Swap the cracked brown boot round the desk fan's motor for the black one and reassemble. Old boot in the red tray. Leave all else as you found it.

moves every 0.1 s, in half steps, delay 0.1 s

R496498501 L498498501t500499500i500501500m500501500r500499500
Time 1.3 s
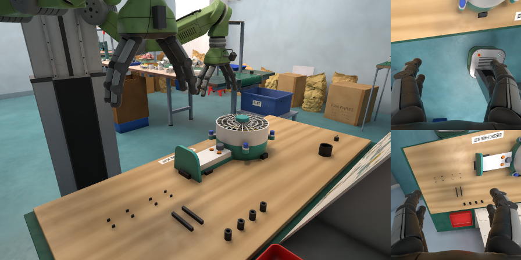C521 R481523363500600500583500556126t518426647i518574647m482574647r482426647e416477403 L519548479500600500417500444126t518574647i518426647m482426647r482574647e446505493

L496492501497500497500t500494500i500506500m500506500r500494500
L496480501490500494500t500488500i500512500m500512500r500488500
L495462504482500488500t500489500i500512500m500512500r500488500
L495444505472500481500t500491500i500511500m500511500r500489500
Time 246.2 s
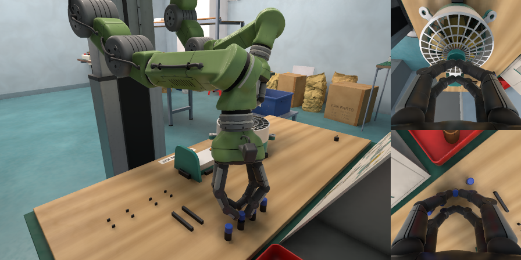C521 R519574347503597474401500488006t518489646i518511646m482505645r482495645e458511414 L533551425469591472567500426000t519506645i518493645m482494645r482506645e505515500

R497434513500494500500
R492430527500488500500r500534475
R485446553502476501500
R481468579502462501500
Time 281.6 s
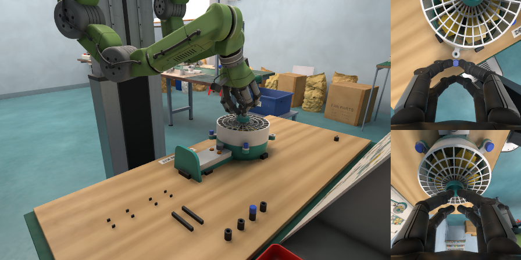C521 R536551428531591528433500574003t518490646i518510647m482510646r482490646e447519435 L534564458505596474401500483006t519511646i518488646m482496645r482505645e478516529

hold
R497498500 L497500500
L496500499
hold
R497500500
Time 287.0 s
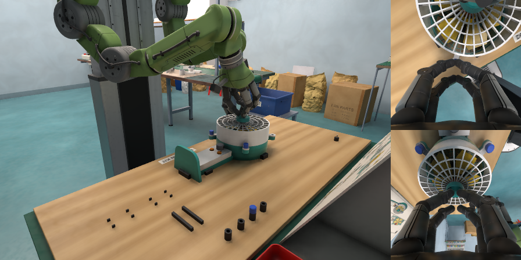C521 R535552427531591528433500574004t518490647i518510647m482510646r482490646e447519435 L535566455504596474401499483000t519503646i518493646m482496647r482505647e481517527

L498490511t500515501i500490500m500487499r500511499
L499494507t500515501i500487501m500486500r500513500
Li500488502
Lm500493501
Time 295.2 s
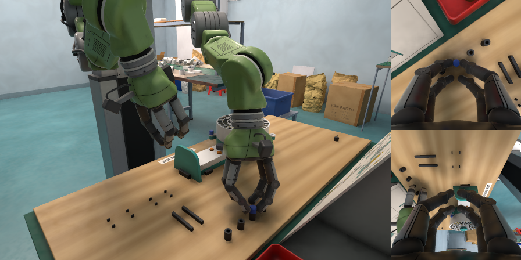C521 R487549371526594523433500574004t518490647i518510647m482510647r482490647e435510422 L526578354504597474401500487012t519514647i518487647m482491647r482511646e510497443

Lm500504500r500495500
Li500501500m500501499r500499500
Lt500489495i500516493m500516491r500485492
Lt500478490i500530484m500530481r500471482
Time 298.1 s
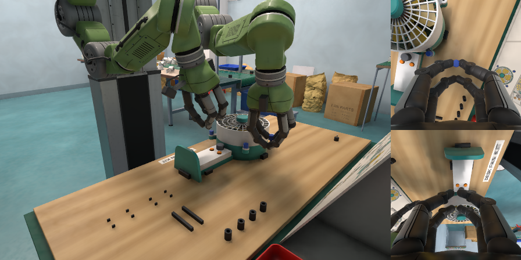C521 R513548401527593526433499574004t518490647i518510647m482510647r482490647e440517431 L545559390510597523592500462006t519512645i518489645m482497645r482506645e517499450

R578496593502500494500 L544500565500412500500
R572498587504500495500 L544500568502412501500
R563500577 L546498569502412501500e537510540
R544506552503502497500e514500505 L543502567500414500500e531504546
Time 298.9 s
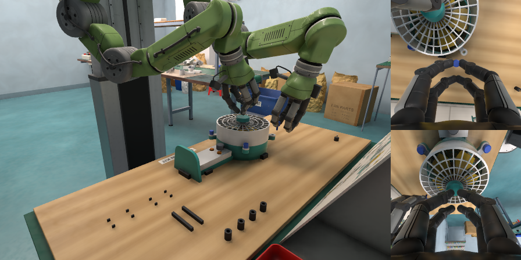C521 R535550427530591528433499574004t518490647i518510647m482510647r482490647e448520435 L562561417479597514557501582006t519512645i518489645m482497645r482506645e529506470

R500504503 L514512539503430500500e501528538
R499502502 L510510528500450500500
L505506518500468500500
L501502511500482500500
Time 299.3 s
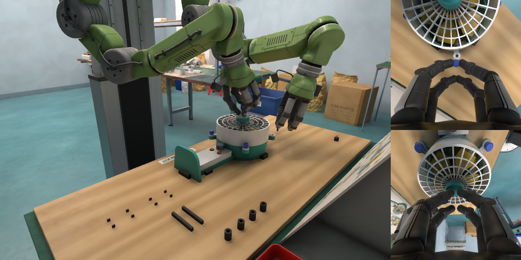C521 R536551428530591528433499574004t518490647i518510647m482510647r482490647e448520435 L566563424474597504515500599006t519512645i518489645m482497645r482506645e528511477

R497500500 L500500506500490500500
L500500503501494498500
L497500503500496500500
L497500503500498500500
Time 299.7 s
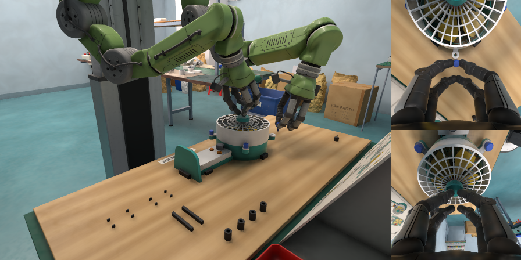C521 R535551428530591528433499574004t518490647i518510647m482510647r482490647e448520435 L566564425474597502507500600006t519512645i518489645m482497645r482506645e528512478

hold
hold
hold
L499498502500498500500
hold
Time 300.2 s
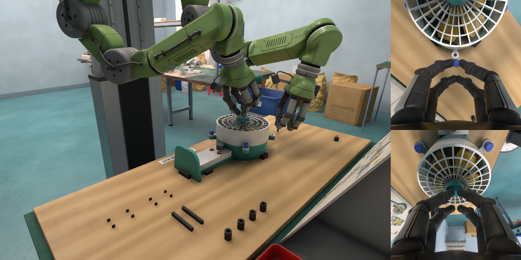C521 R535551428530591528433499574004t518490647i518510647m482510647r482490647e448520435 L566564425474597502506500600006t519512645i518489645m482497645r482506645e528512478

hold
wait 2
L496498499
R497500500
hold
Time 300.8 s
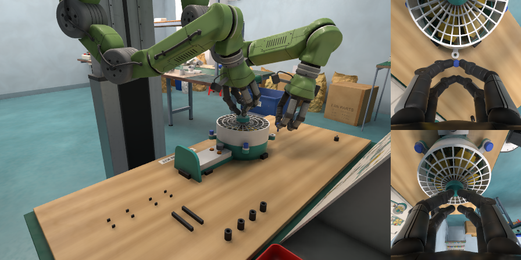C521 R536551428530591528433499574004t518490647i518510647m482510647r482490647e448520435 L566564425474597502505500600006t519512645i518489645m482497645r482506645e528512478

L497498500
R497498500
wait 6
L493500502
L487502502
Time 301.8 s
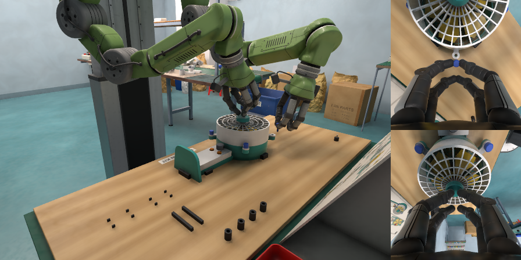C521 R535551428530591528433499574004t518490647i518510647m482510647r482490647e448520435 L565564425474597502505500600006t519512645i518489645m482497645r482506645e528512479

L483504501
L482506503
L487508502
L493508499
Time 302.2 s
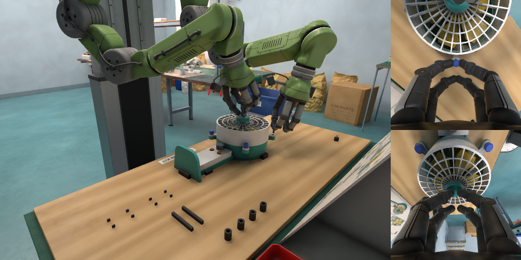C521 R535551428530591528433499574004t518490647i518510647m482510647r482490647e448520435 L562566425474597502505500600006t519512645i518489645m482497645r482506645e526514480

L496508499
L497510500
L497512503
L497512503
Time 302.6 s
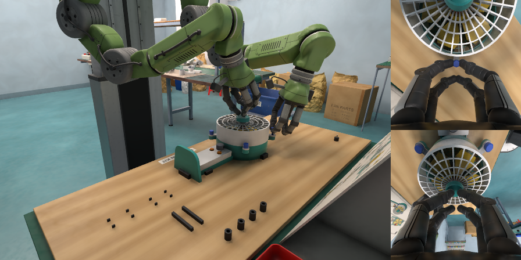C521 R535551428530591528433499574004t518490647i518510647m482510647r482490647e448520435 L562568425474597502505500600006t519512645i518489645m482497645r482506645e525515480

L496514502
L497510500t500481490i500529483m500528482r500472482
R498500499 L497508503t500493497i500511496m500510495r500489495
R498502499 L497508503t500501500i500500501m500499500r500501500
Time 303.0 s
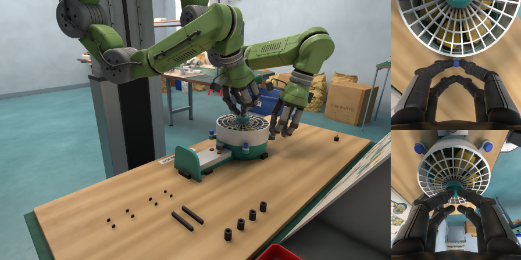C521 R535551428530591528433500574004t518490647i518510647m482510647r482490647e448520435 L562569425474596501505500600007t519512645i518489645m482496645r482506646e526515480

R500506500 Lt500501500i500499500m500499500
R500508500 Lt500501500i500498500m500499500r500501500
R499508502 Lt500502500i500498500m500499500r500502500
R496510502 Lt500505500i500496500m500495500r500506500
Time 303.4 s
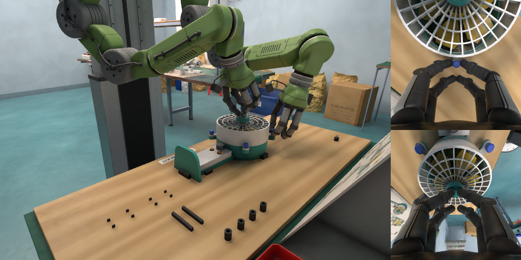C521 R535552427531591528433500574003t518491646i518510646m482510647r482490647e448520435 L562570425474596502505500600012t519515646i518486646m482493646r482509646e525516480

Rt500498501 L499494502t500506500i500495500m500490500r500508500
L500486500t500503500m500490500r500507500
Ri500500501 L498478499t500499501i500498501r500505501
L500474500t499499501i500502501m500503501r500498501
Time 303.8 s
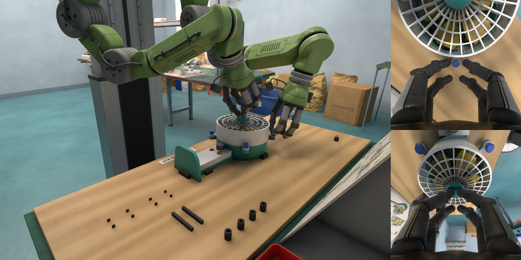C521 R535552427531591528433500574003t518491646i518510646m482510647r482490647e448520435 L562568425474597501505500600021t519519646i518482646m482484646r482516646e525515480

L499478502t499497501i500504501m500503501
L499484502t500495500i500506500m500504500r500495500
L500492500t500495500i500506500m500506500r500494500
Rt501498501 L500498500500500500500t500495500i500507500r500494500
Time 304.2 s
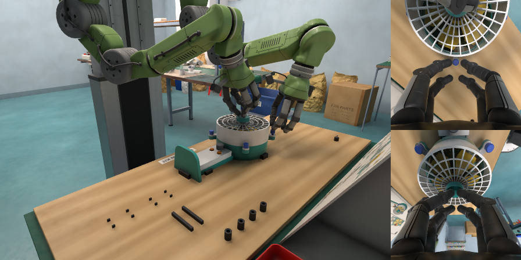C521 R535552428531591528433500574003t518491646i518510646m482510647r482490647e448520435 L562564425474597501505500600011t518514647i518487647m482488647r482512647e526514480

Lt500495500i500506500m500505500r500494500
Lt500495500i500507500m500506500r500494500
L497502500t500495500
Rt501497501i500501501 L497504500t500495500i500504499
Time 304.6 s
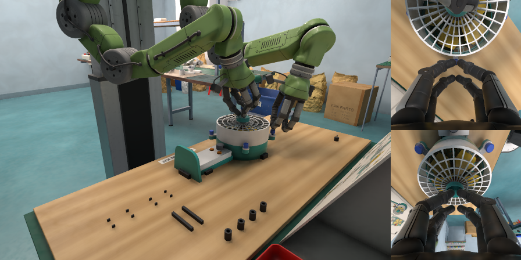C521 R535552428531591528433500574003t518491646i518510646m482510647r482490647e448520435 L562564425474597501505500600000t518508647i518494648m482493648r482507648e525514480

L500506500t500496499i500507497m500507497r500492497
L500510500t500494497i500510495m500510495r500489495
Rt500497502 L499514502t500496498i500506498m500507497r500493497
L499518504i500506498m500507497r500493497
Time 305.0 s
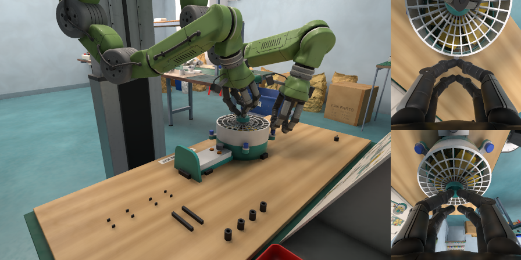C521 R535552428531591528433500574003t518490646i518509646m482510647r482490647e448520435 L562565424474597501505501600000t518507647i518496646m482494647r482506648e526514479

Ri500502502 L499520504t500496498
L498520506t500491496i500512495m500514493r500486493
L499512504t500481490i500526485m500528483r500472483
Rt501497501 L499508504t500471482i500536474m500539471r500460470
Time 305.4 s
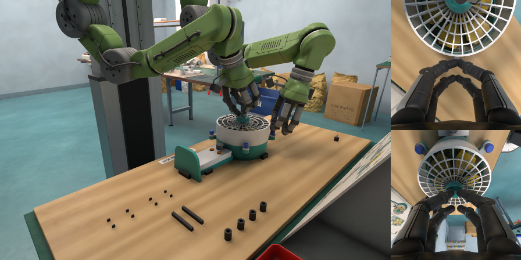C521 R535552428531591528433500574003t518490647i518509647m482510647r482490647e448520435 L562567424474596501505501600000t518507647i518497645m482495647r482505647e526514479

L502500504i500538473m500540470r500459469
Ri500503501 L505494504t500472482i500537473m500539471r500460470
R499512502 L509490502t500481488i500526483m500529481r500471480
R499512502501500498500i500503501 L510488501t500498496i500503496m500506494r500494494
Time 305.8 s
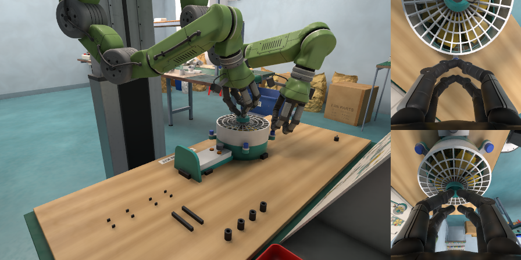C521 R535552427531591528433500574003t518491646i518510646m482510647r482490647e448520435 L563566425474597501505500600000t518507646i518497645m482495647r482505647e526514479

L508490499t500511500i500486501m500488500r500512500
Lt500511500i500484501m500486500r500514500
L503498500t500509501i500486502
Rt500496502 L503498500t500504501
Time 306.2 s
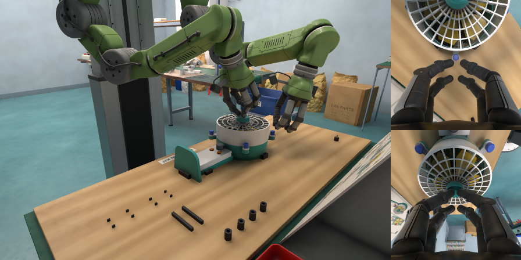C521 R535552427531591528433500574003t519491646i518510646m482510647r482490647e448520435 L565565425474597501505500600018t518518646i518484646m482484646r482516646e527513479

hold
Rt500495502
Ri500503502
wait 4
Rt500495502 L502500501
hold
Rt500494502i500504502 L500500500
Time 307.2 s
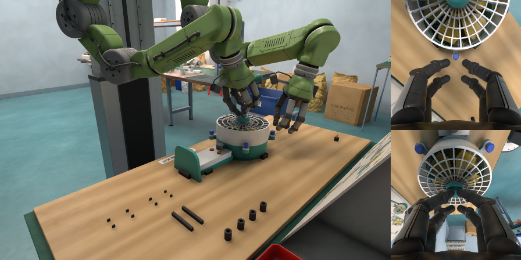C521 R535552427531591528433500574003t518491646i518510646m482510647r482490647e448520435 L565564425474597501505500600021t518519647i518481646m482481646r482519646e528513479

hold
hold
R497502500t500489502i500510502m500506500r500494500 L500492500t500506500i500494500m500494500r500506500
R494490498t501482501i500518501m500511500r500489500 L502480501t500511500i500488500m500489500r500511500
R479476487499500502500t501476500i500524500m500516500r500484500e498500499 L511464509498504496500t500516500i500484500m500484500r500516500e500476503
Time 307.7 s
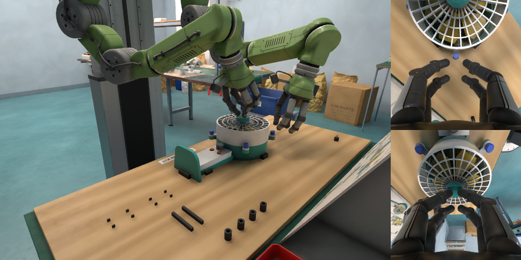C521 R535551427531591528433500574021t519480648i518517648m482514647r482486647e448520435 L566563425474597501505500600032t518524647i518477646m482476646r482524646e528512478

R461466471497502503500i500519499m500518500r500482500 L518452519498510490500t500514500i500485500m500486500r500514500
R436470452497506503500t499489499i500514499m500519500r500481500 L532442533499516483500
R415478436496508505500 L545438542499522477500i500495500m500495500
R406482428495508506500 L551438545497524476500
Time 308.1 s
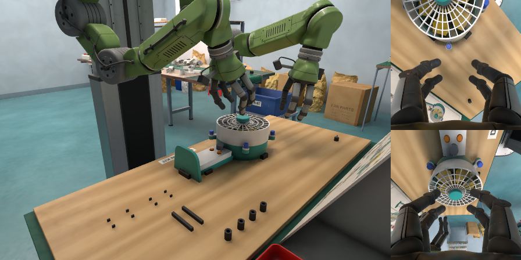C521 R523545417530592525436500577059t518462647i518537647m482535647r482465647e442520434 L573551431486599501517501599059t518538647i518462646m482463646r482537646e527506482

R407484427495506509500i500501500 L550446544496524478500
R407486424495506509500 L539462534497518482500
R407486424495508509500 L526476522499512489500
R407486424495508509500 L512488511
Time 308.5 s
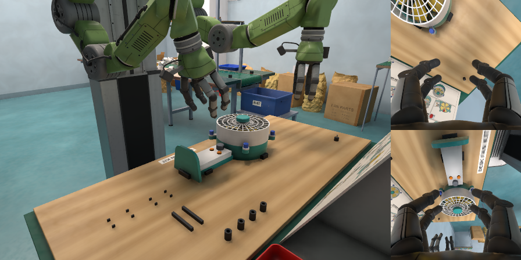C521 R502542400527594520441500581061t518462647i518538647m482538647r482463647e434515434 L582542439499600500530500595060t518538647i518462646m482462646r482537646e526504485

R407486424495508509500
R407486427495508509500 L499498502
R415486433495506509500
R436490452496504507500
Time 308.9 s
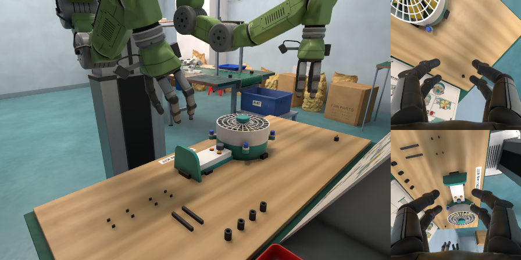C521 R483539383523596516445500584061t518462647i518538647m482538647r482462647e430507434 L583541439500600500531500595060t518538647i518462646m482462646r482537646e527503485

R458492469496504505500
R479496484
R493498496
hold
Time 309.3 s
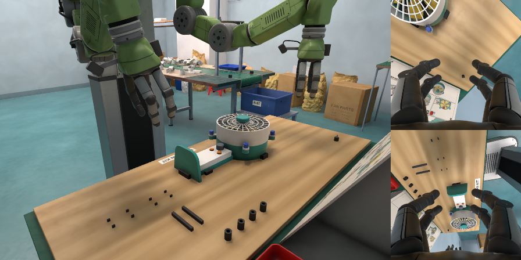C521 R478538379522597514447500585061t518462647i518538647m482538647r482462647e429505433 L583541439500600500531500595060t518538647i518462646m482462646r482537646e527503485

hold
hold
hold
hold
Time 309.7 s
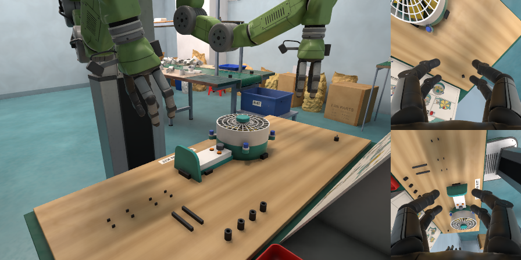C521 R478538379522597513447500585061t518462647i518538647m482538647r482462647e429505433 L583541439500600500531500595060t518538647i518462646m482462646r482537646e527503485

hold
hold
hold
hold
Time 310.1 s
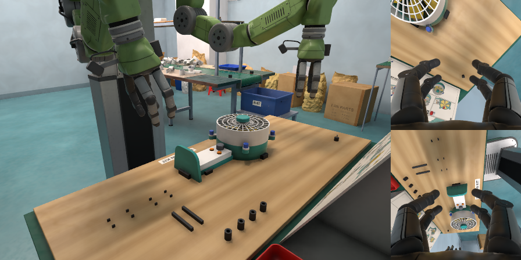C521 R478538379522597513447500585061t518462647i518538647m482538647r482462647e429505433 L583541439500600500531500595060t518538647i518462646m482462646r482537646e527503485

done
